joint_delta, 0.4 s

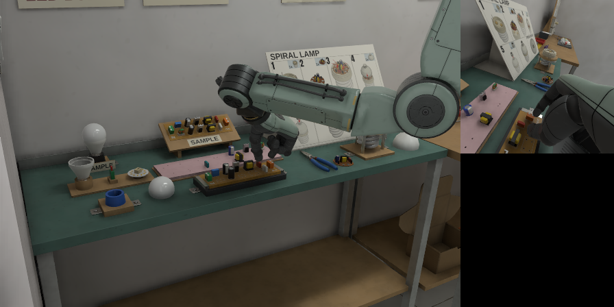R joints 22 5 92 -43 -107 131, 393 -300 68, 14 -34 -93, -90 -43 3, 7, tips 19 37 149, 21 74 150, 9 53 82, -13 50 74. Torso joints 757. Base. Camera 482 715 472, 0 -93 -37, -100 0 1

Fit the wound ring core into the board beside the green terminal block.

R581469555513647223501t500500500i500500500m500500507r500499506 B500500500
